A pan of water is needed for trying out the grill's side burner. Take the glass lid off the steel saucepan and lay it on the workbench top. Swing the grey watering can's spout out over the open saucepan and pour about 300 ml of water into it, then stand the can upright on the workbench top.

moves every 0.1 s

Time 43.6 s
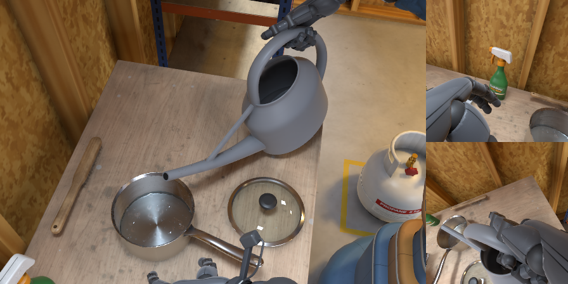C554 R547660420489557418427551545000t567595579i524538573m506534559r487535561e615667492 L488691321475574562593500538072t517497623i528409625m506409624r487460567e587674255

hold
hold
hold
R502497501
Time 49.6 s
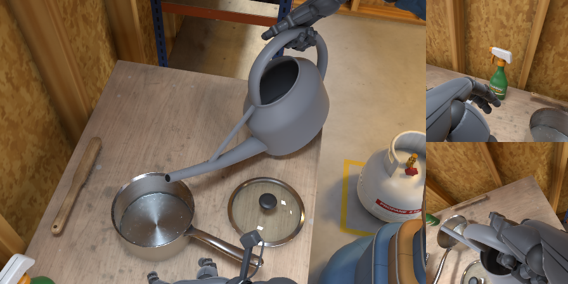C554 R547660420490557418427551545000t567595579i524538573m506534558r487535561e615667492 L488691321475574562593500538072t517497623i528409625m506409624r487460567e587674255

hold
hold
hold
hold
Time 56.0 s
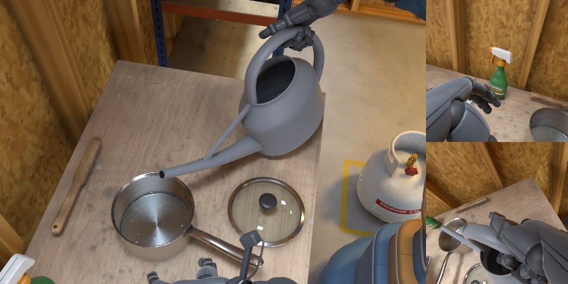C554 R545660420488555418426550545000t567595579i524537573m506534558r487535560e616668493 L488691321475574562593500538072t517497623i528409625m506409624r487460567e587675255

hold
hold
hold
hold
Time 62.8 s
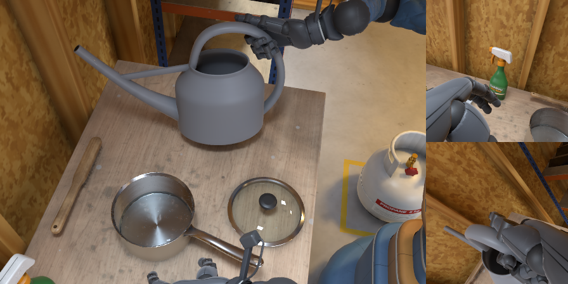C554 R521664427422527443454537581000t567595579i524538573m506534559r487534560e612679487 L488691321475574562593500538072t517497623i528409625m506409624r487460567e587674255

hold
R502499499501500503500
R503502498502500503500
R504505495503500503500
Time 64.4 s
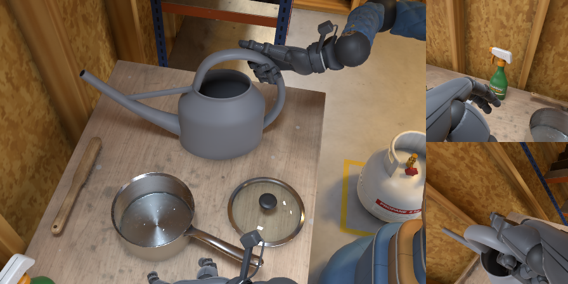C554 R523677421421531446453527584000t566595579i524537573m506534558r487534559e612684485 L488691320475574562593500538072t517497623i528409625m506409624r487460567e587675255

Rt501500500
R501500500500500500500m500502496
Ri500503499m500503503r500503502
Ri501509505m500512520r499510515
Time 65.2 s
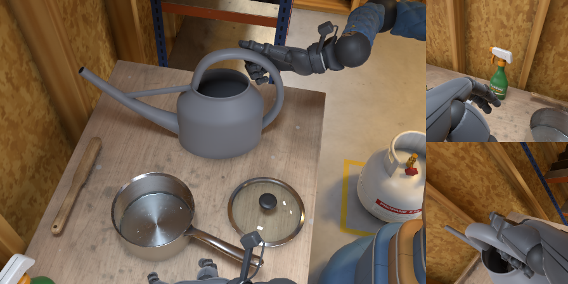C554 R523677421421531446453527584000t567595579i525554585m506556588r486552583e612685485 L488691320475574562593500538072t517497623i528409625m506409624r487460567e587675255

Ri501507499r500503501
Ri501508504m500502505r500503505
R503498500498498500500t500500501i501514512m500514516r499512515
R506496500497497500500i501521519m500522519r499519518
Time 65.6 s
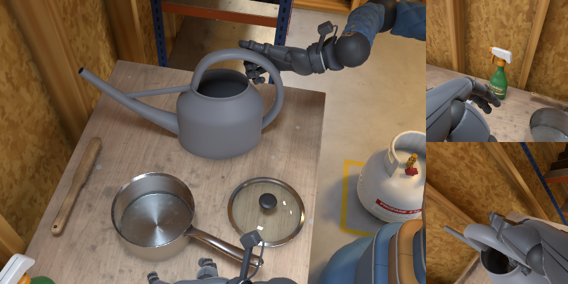C554 R523677421422530445453528583000t567595579i526565590m506562596r486558591e612685485 L488691321475574562593500538072t517497623i528409625m506409624r487460567e587675255

R508495500497496500500i501515513
R508494499496495500500m500514506r499512506
R509495499496495500500t500500499i500502502r499508503
R509495500496495500500
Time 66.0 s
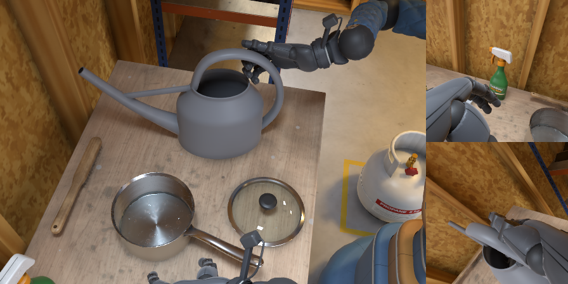C554 R527675420426527439447533579000t567595580i527580603m506583610r484576605e615685488 L488691320475574562593500538072t517497623i528409625m506409624r487460567e587675255

R509495500496494500500m500502501
R508495501496494500500
R509495504495494500500e511498511
R509496508494493500500
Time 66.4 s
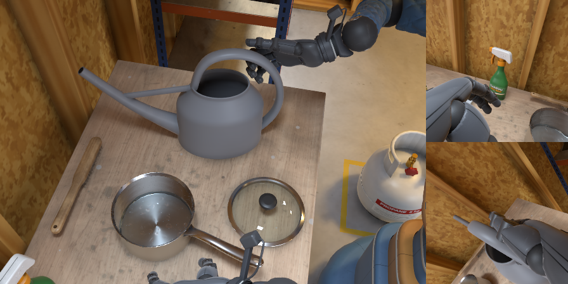C554 R530674420431523431441538571000t567595579i527581605m506585611r484579605e619685492 L488691320475574562593500538072t517497623i528409625m506409624r487460567e587675255

R509497515494493500500
R508498521495493500500
R509499527496494500500
R510500531497496500500
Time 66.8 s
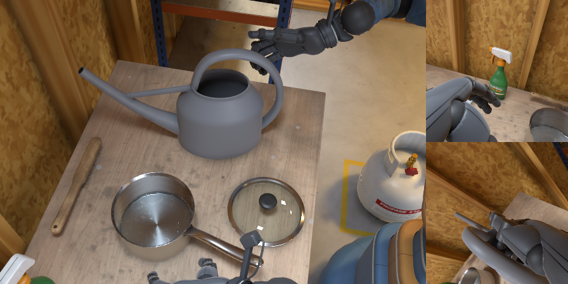C554 R533673429439518423434543562000t567595579i527581605m506585611r484579605e630685500 L488691321475574562593500538072t517497623i528409625m506409624r487460567e587675255

R514499535497497500500e534491522
R519498537498497500500
R529495531
R538493520
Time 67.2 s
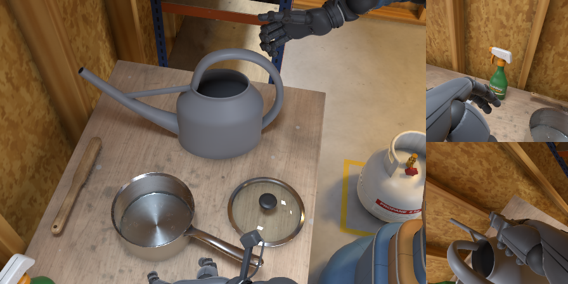C554 R542673443442515420432545558000t567595579i527581605m506585611r484579605e647681509 L488691321475574562593500538072t517497623i528409625m506409624r487460567e587675255

R538493510
R533493504
R524495501
R516496501
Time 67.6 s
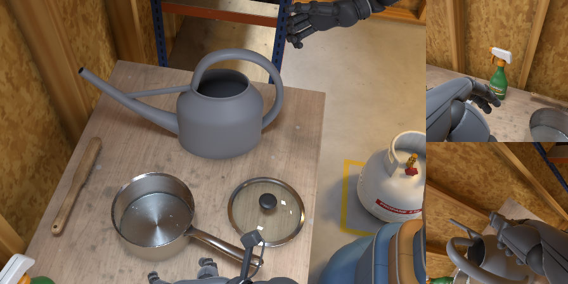C554 R555670446442515420432545558000t567595579i527581605m506585611r484579605e660675513 L489691321475574562593500538072t517497623i528409625m506409624r487460567e586675255

R508498501
hold
hold
hold
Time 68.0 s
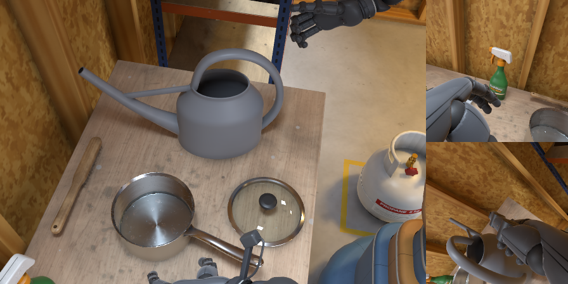C554 R558670446442515420432545558000t567595579i527581605m506585611r484579605e663674514 L488691321475574562593500538072t517497623i528409625m506409624r487460567e586675255

hold
hold
hold
R501499499
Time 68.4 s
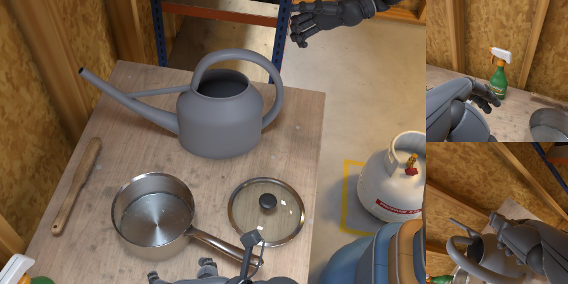C554 R558670446442515420432545558000t567595579i527581605m506585611r484579605e663674514 L489691321475574562593500538072t517497623i528409625m506409624r487460567e586675255

hold
hold
hold
hold
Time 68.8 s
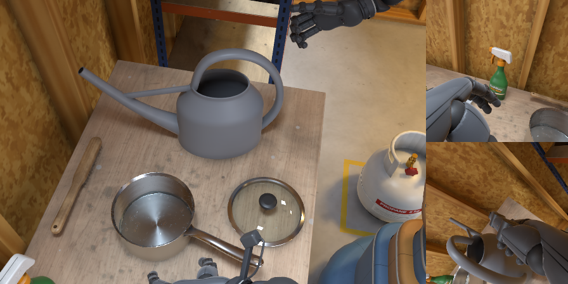C554 R558670446442515420432545558000t567595579i527581605m506585611r484579605e662674514 L489691321475574562593500538072t517497623i528409625m506409624r487460567e586675255

hold
hold
hold
hold
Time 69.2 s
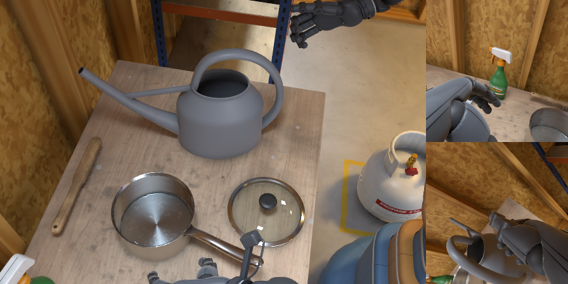C554 R558670446442515420432545558000t567595579i527581605m506585611r484579605e662674514 L489691321475574562593500538072t517497623i528409625m506409624r487460567e586675255

hold
hold
hold
hold
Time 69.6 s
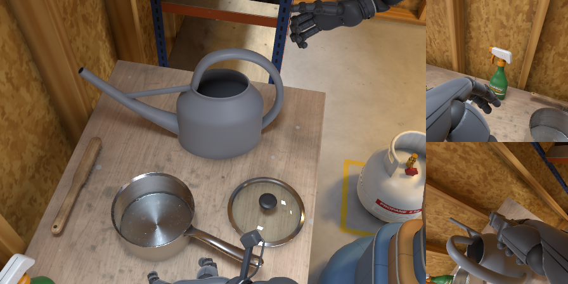C554 R558670446442515420432545558000t567595579i527581605m506585611r484579605e662674514 L489691321475574562593500538072t517497623i528409625m506409624r487460567e586675255

hold
hold
hold
hold
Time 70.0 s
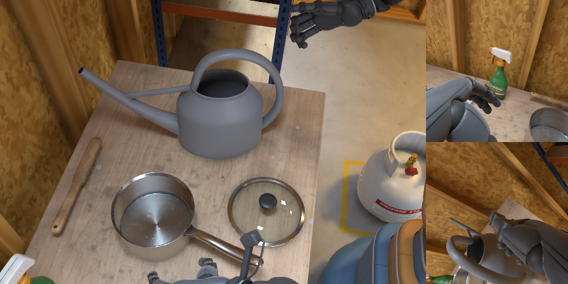C554 R558670446442515420432545558000t567595579i527581605m506585611r484579605e662674514 L489691321475574562593500538072t517497623i528409625m506409624r487460567e586675255

hold
hold
hold
hold
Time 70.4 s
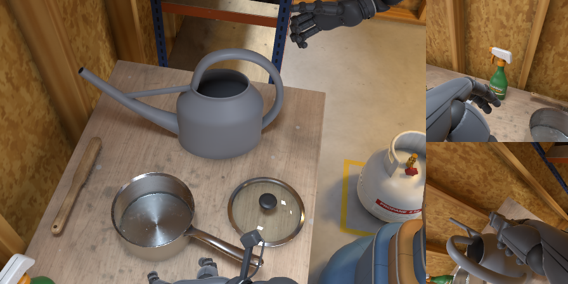C554 R558670446442515420432545558000t567595579i527581605m506585611r484579605e662674514 L489691321475574562593500538072t517497623i528409625m506409624r487460567e586675255

hold
hold
hold
hold
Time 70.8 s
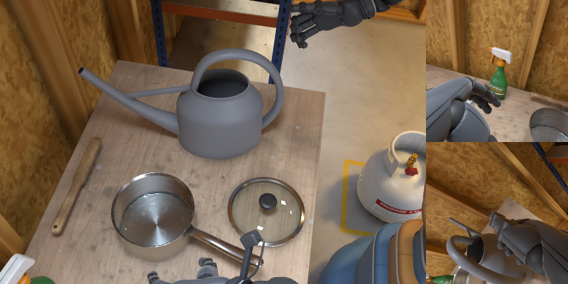C554 R558670446442515420432545558000t567595579i527581605m506585611r484579605e662674514 L489691321475574562593500538072t517497623i528409625m506409624r487460567e586675255

hold
hold
hold
hold
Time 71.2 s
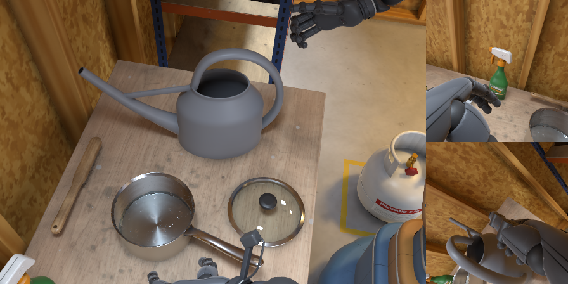C554 R558670446442515420432545558000t567595579i527581605m506585611r484579605e662674514 L489691321475574562593500538072t517497623i528409625m506409624r487460567e586675255

hold
hold
hold
hold
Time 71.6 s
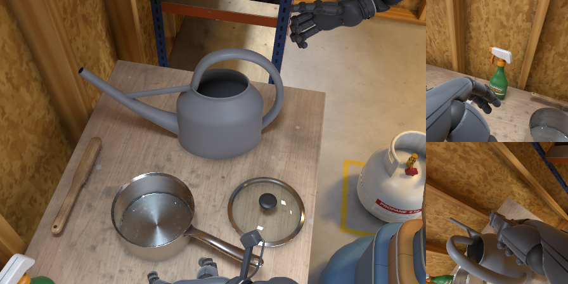C554 R558670446442515420432545558000t567595579i527581605m506585611r484579605e662674514 L489691321475574562593500538072t517497623i528409625m506409624r487460567e586675255

hold
hold
hold
hold
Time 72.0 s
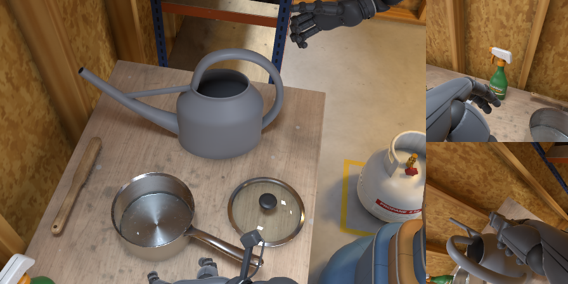C554 R558670446442515420432545558000t567595579i527581605m506585611r484579605e662674514 L489691321475574562593500538072t517497623i528409625m506409624r487460567e586675255

hold
hold
hold
hold
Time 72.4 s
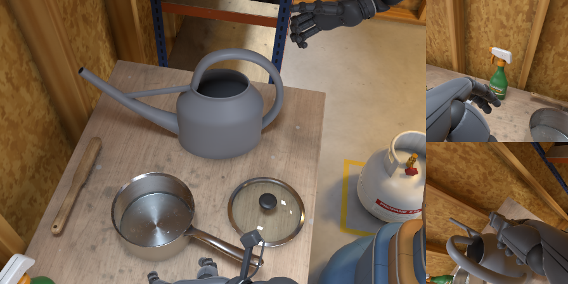C554 R558670446442515420432545558000t567595579i527581605m506585611r484579605e662674514 L489691321475574562593500538072t517497623i528409625m506409624r487460567e586675255

hold
hold
hold
hold
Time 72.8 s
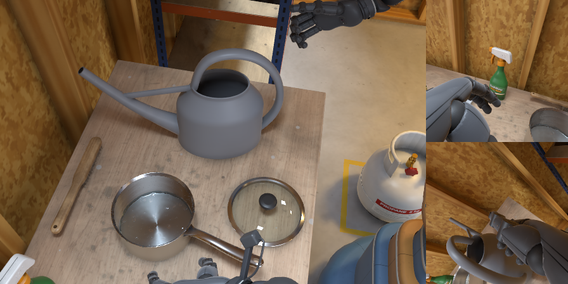C554 R558670446442515420432545558000t567595579i527581605m506585611r484579605e662674514 L489691321475574562593500538072t517497623i528409625m506409624r487460567e586675255

hold
hold
hold
hold
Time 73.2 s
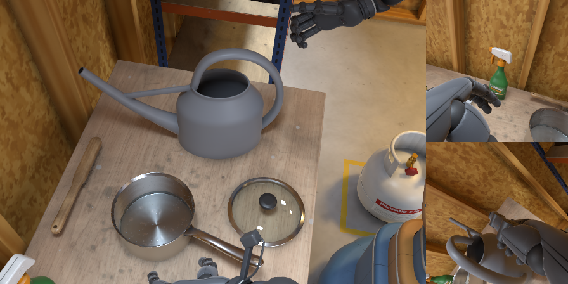C554 R558670446442515420432545558000t567595579i527581605m506585611r484579605e662674514 L489691321475574562593500538072t517497623i528409625m506409624r487460567e586675255

hold
hold
hold
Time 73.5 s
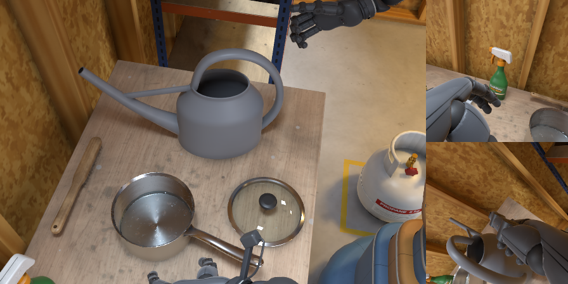C554 R558670446442515420432545558000t567595579i527581605m506585611r484579605e662674514 L489691321475574562593500538072t517497623i528409625m506409624r487460567e586675255

hold
hold
hold
hold
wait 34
done
